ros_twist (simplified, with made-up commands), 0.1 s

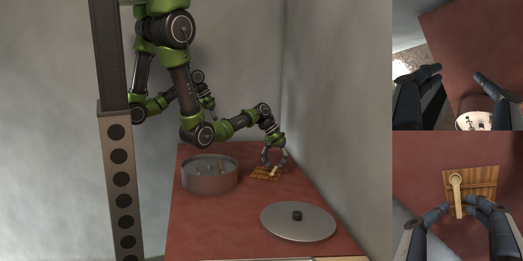R 531 -90 852, 0 0 -100, -75 66 0, 28, tips 0 -23 145, 12 22 146, -12 22 146. L 314 249 964, -14 11 -98, 81 -56 -18, 58, tips 0 38 145, 12 -37 147, -12 -37 147. Base. Camera -135 -1310 1448, 24 92 -30, 96 -26 -3

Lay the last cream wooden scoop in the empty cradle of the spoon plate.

right_twist: {linear: {x: 0.004, y: -0.004, z: -0.058}, angular: {x: 0.00, y: 0.00, z: 0.00}}
right_gripper: {position: 0.022}
right_thumb: {thumb_x: 0.000, thumb_y: 0.051, thumb_z: -0.001}
right_index: {index_x: 0.000, index_y: -0.041, index_z: 0.001}
right_middle: {middle_x: 0.000, middle_y: -0.046, middle_z: 0.000}
left_twist: {linear: {x: 0.000, y: 0.000, z: 0.000}, angular: {x: 0.00, y: 0.00, z: 0.00}}
left_gripper: {position: 0.059}
left_thumb: {thumb_x: 0.000, thumb_y: 0.000, thumb_z: 0.000}
left_index: {index_x: 0.000, index_y: 0.000, index_z: 0.000}
left_middle: {middle_x: 0.000, middle_y: 0.000, middle_z: 0.000}
cmd_vel: {linear: {x: 0.000, y: 0.000}, angular: {z: 0.00}}
